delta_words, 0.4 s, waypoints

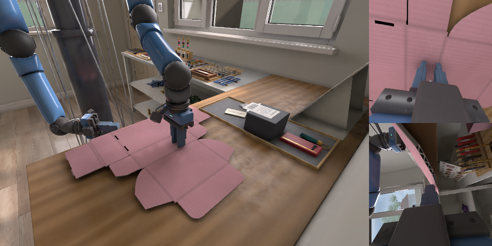R -280 400 621, 100 0 0, 0 100 1, 0. L -20 373 487, 0 100 0, 63 0 -77, 20. Base. Camera 1158, 0 53 85, 100 0 0

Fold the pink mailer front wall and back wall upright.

R left 38 up 3 away 19 tipaway 0 open 40 L right 0 B500500500
